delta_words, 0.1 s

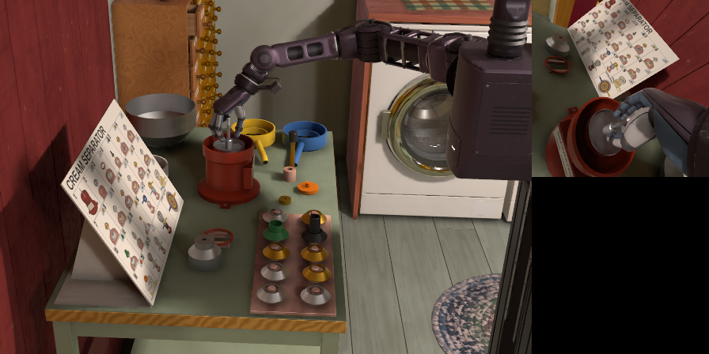R -79 749 1690, -1 100 -1, -89 -2 -46, 26, tips 13 19 104, 20 58 106, 5 58 105, -8 36 47, -18 35 43. Base. Camera 892, 1 45 89, 100 -2 0

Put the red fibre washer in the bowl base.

R right 6 up 24 near 28 cw 1 open 52t500474500i500528500m500527500r500498503l501498504 B500500500
